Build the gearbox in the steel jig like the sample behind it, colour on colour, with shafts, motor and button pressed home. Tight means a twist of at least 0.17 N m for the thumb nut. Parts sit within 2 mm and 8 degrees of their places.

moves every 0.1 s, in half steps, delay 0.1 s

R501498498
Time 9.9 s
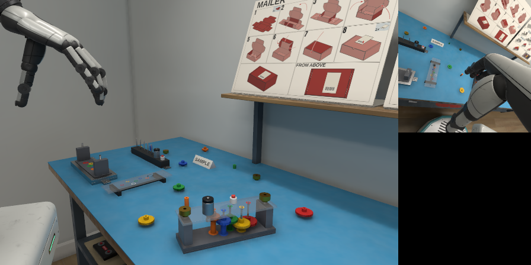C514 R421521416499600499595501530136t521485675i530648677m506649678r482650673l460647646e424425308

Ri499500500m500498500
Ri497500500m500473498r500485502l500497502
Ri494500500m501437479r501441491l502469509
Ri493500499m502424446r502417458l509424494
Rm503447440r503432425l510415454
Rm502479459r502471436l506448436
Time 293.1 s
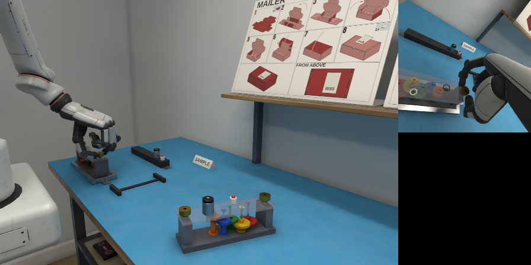C514 R421574469505600502595494532000t509551654i540580656m509562599r486558589l469558580e396430390

Rt507505499
Rt508504498i495495497
Rt509504498i495495497
Rt510504497i494496496
Rt510505497i493495496
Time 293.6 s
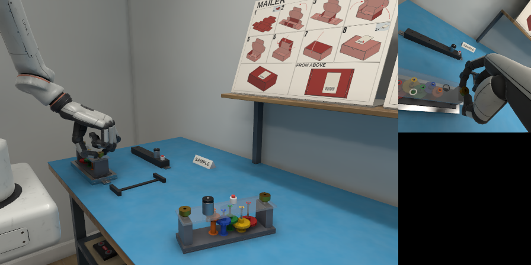C514 R421574469505600502595494532000t513550654i537581657m509562599r486558589l469558580e396429390

Rt511505497i494495496
Rt510507496i494494496
Rt509508496
Rt503498500i497501500
Rt501496500i499504500
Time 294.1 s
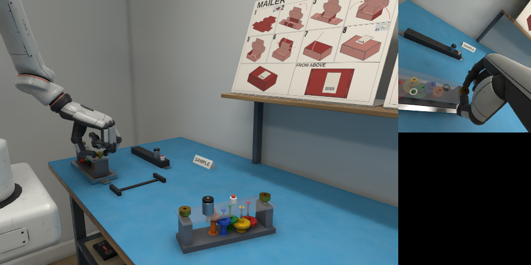C514 R421574469505600502595494532006t523546654i526585656m509562599r486558589l469558580e396430390

Rt500495500i500505500
Rt497497500i504503500
Rt491500500i510500500
Rt486504500i514496500
Rt486507500i512494500
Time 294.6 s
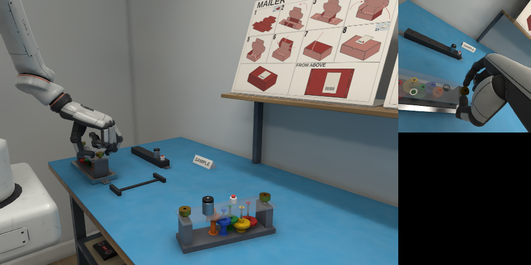C514 R421574469505600502595494532014t520541654i530590657m509562599r486558589l469558580e396429390

Rt492507500i505493500
Rt501508499i499492498
Rt507510498i495490497
Rt507509498i494491497
Rt507505499i495494497
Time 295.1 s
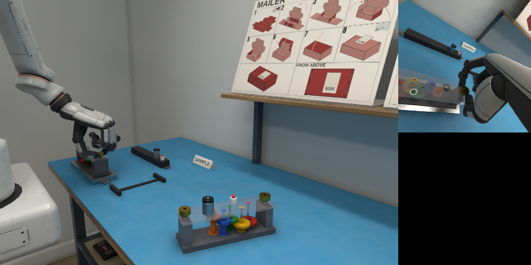C514 R421574469505600502595494532000t510552654i540579656m509562599r486558589l469558580e396430390

R499500498t507504498
Rt509504498i495495496
Rt510504497i494496496
Rt511504497i493496496
Rt511505497i494495496
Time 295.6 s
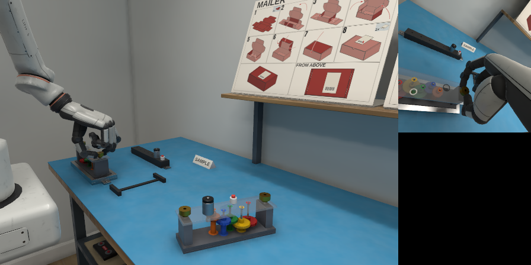C514 R421574469505600502595494532001t513550654i535582657m509562599r486558589l469558580e396429390

Rt510506497i494494496
Rt509507497
Ri498492497
Rt502497500i499503500
Rt500494500i499505500
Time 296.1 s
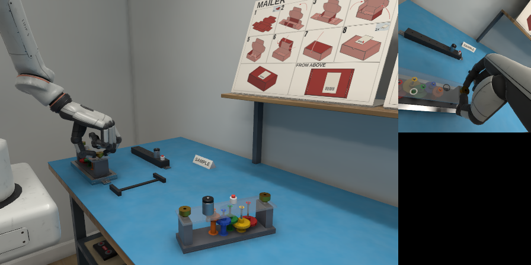C514 R420574469505600502595494532007t524546654i526585656m509562599r486558589l469558580e396430390

Rt498495500i501505500
Rt493498500i507502500
Rt487503500i512497500
Rt485507500i514493500
Rt490507500i508493500
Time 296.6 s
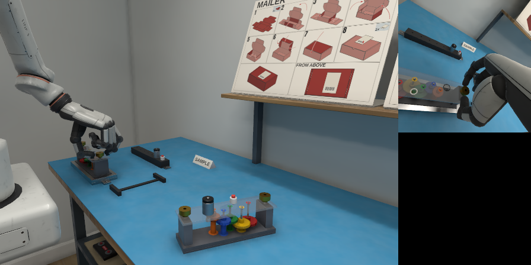C514 R420574469505600502595494532013t517542654i533589657m509562599r486558589l469558580e396430390

Rt498508500i502493499
Rt505509498i496491497
Rt507510498i494490497
Rt507505498i495493497
Rt507504499i495495497
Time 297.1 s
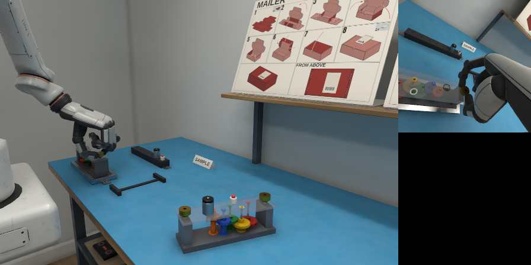C514 R420574469505600502595494532000t510552654i539579656m509562599r486558589l469558580e396430390

Rt508504498i495495496
Rt509504497i494496496
Rt510504497i494496496
Rt511505497i494495496
Rt511506497i494494496
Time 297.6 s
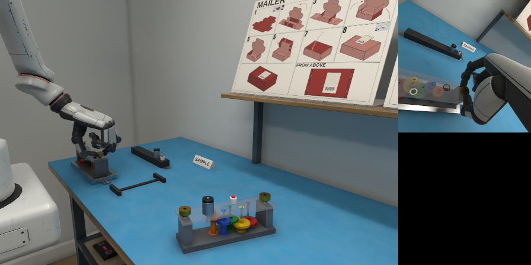C514 R420574469505600502595494532003t514549654i534583656m509562599r486558589l469558580e396430390

Rt510507497i495493497
hold
Rt503498500i498502500
Rt501495500i499505500
Rt500495500
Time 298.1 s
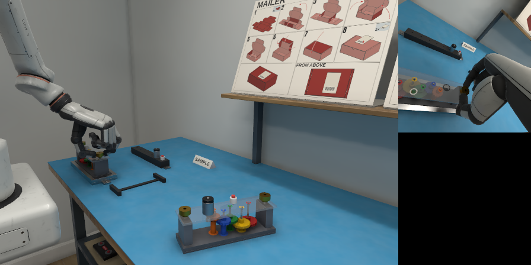C514 R420574469505600502595494532007t524545654i526586657m509562599r486558589l469558580e396430390

Rt495497500i504503500
Rt489501500i510499500
Rt485505500i514495500
Rt487507500i511493500
Rt495508499i505493499
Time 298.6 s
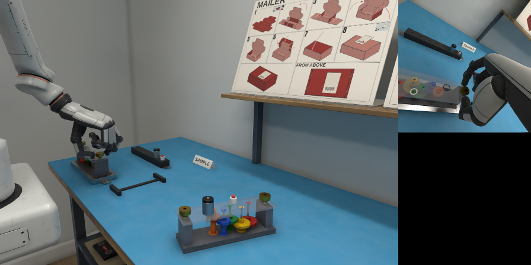C514 R420574469505600502595494532011t513543654i536588657m509562599r486558589l469558580e396430390

Rt502509499i498492498
Rt507510498i494490497
Rt508506499i495492497
Ri495494497
Rt508504498i495495496
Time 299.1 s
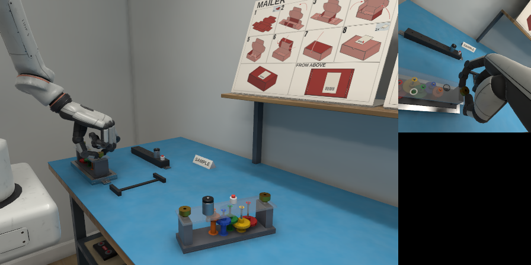C514 R420574469505600502595494532000t510552654i539579657m509562599r486558589l469558580e396430390

Rt509504497i495495496
Rt510504497i494495496
Rt511504497i494495496
Rt511505497i494495496
Rt510507497i495494496
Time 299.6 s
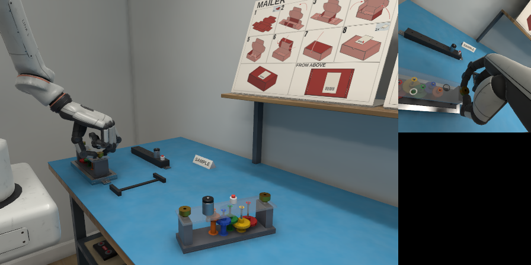C514 R420574469505600502595494532004t516548654i533583657m509562599r486558589l469558580e396430390

Rt508508497i496493496
Rt503499500i496501500
Rt502496500i499503500
Rt501495500i500505500
Rt498496500i503504500
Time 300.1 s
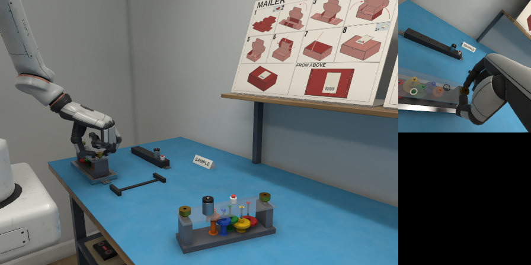C514 R420574469505600502595494532009t524544654i525587657m509562599r486558589l469558580e396430390

Rt492499500i508501500
Rt486504500i513496500
Rt486507500i513493500
Rt491507499i507493499
Rt499508499i500493498
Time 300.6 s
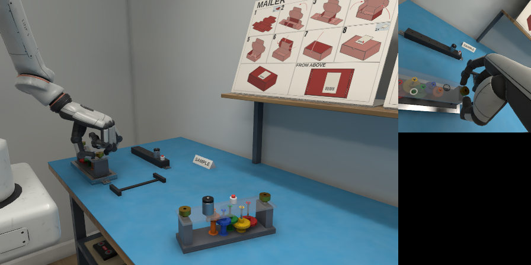C514 R420574469505600502595494532008t510545654i539586657m509562599r486558589l469558580e396430390

Rt505510498i495491497
Rt508510498i494491497
Rt507505499i495494498
Rt507504498
Rt508504498i495495497
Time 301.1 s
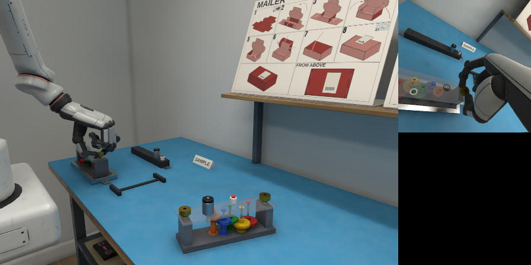C514 R420574469505600502595494532000t510552654i538580656m509562599r486558589l469558580e396430390

Rt509504497i494495496
Rt511504497i494496496
Rt511505497i494495496
Rt511506497i495494496
Rt509507497i495493497
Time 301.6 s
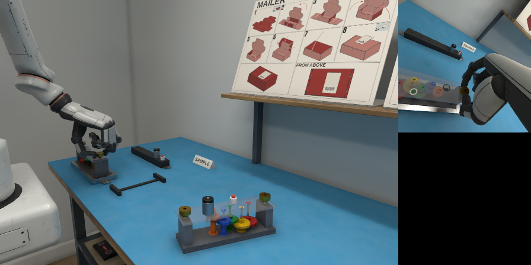C514 R420574469505600502595494532004t517547654i532584657m509562599r486558589l469558580e396430390

Rt507508497
Rt503497500i498502500
Rt501495500i499505500
Rt500495500i501505500
Rt494498500i506502500
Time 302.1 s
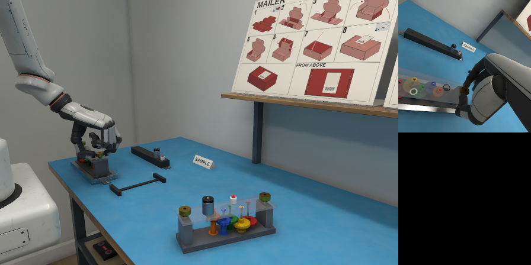C514 R420574469505600502595494532010t524543654i525587657m509562599r486558589l469558580e396430390

Rt488502500i512498500
Rt485506500i514494500
Rt488507500i509493500
Rt496507500i502493499
Rt504509498i497492497
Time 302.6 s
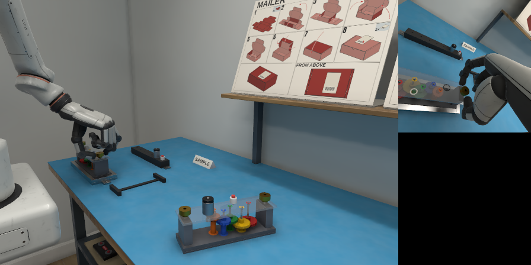C514 R420574469505600502595494532006t508546654i541584657m509562599r486558589l469558580e396430390

R502500499t507510497i494491496
Rt507506498
Rt507505499
Rt508504498i495495497
Rt509504498i494496497
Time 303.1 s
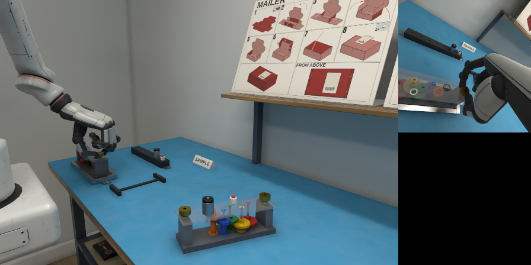C514 R421574469505600502595494532000t510552654i538579656m509562599r486558589l469558580e396430391

Rt510504497i494496496
Rt511505497i494495496
Rt511506497i494494496
Rt510507497i495494497
Rt508508497
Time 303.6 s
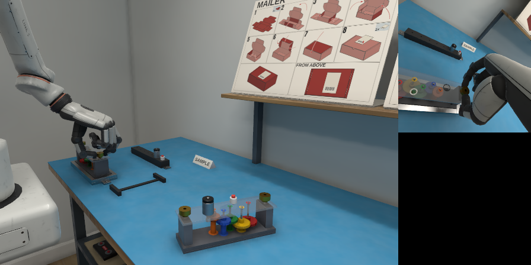C514 R421574469505600502595494532005t519547654i530584656m509562599r486558589l469558580e396430391

Rt504499500i498501500
Rt502496500i499504500
Rt500495500i499505500
Rt496496500i503503500
Rt490500500i509500500
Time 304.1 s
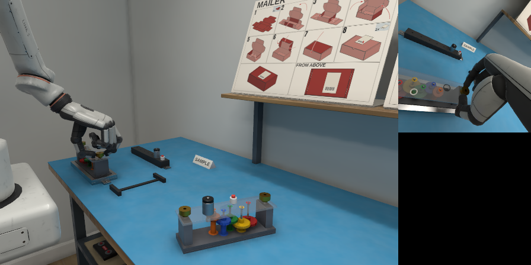C514 R421574469505600502595494532012t524542654i525589657m509562599r486558589l469558580e396430391

Rt486505500i514496500
Rt486507500i512494500
Rt493507499i506493499
Rt501508499i499492498
Rt507510498i495490497
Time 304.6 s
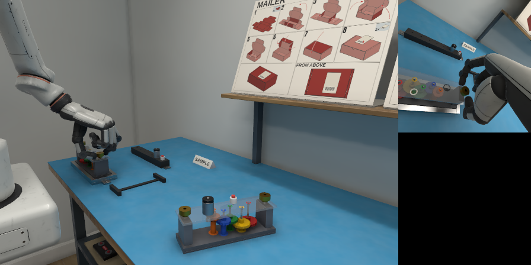C514 R421574469505600502595494532004t507547654i541584657m509562599r486558589l469558580e396430391

Rt507509498i494491497
Rt507505499i495494498
Rt507504498i495495497
Rt509504497i495496496
Rt510504497i495496496
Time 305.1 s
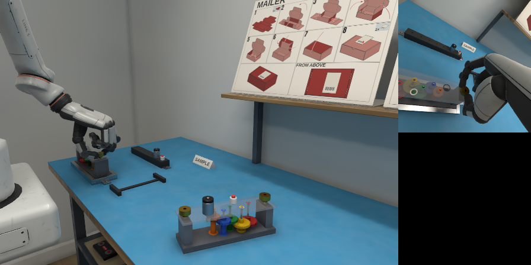C514 R421574469505600502595494532000t511551654i537580657m509562599r486558589l469558580e396430391

Rt511505497i494496496
Rt511505497i494495496
Rt510506497i494494497
Rt509507497i496493497
Ri498493497
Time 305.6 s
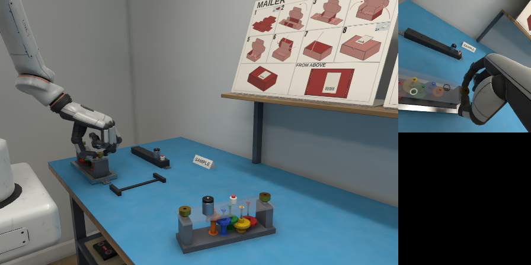C514 R421575469505600502595494532006t520546654i529584656m509562599r486558589l469558580e396430391

Rt502497500i498503500
Rt501495500i499506500
Rt498495500i501505500
Rt493498500i507502500
Rt487503500i512497500
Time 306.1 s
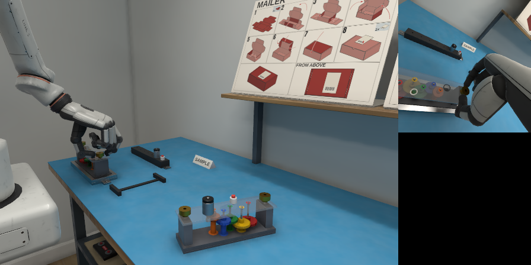C514 R421574469505600502595494532013t524541654i526590657m509562599r486558589l469558580e396430391

Rt485507500i514494500
Rt490507500i508493500
Rt498508499i502493498
Rt505509498i496491497
Rt507510498i494490497
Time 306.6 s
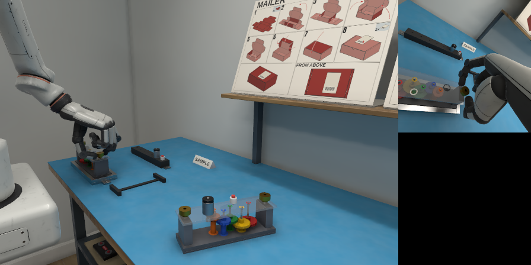C514 R421574469505600502595494532002t507549654i541582656m509562599r486558589l469558580e396430391

Rt507506499i495494498
Rt507505498
Rt508504498i495495497
Rt509504497i494496496
Rt511504497i494496496
